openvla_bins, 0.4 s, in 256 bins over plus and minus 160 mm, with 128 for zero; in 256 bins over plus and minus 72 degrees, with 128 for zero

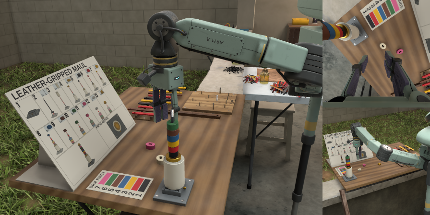R 17 27 812, 5 92 38, -64 -26 72, 44. Base. Camera 492, -4 -92 -38

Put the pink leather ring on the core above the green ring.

107 147 178 130 172 146 94 128 128 128
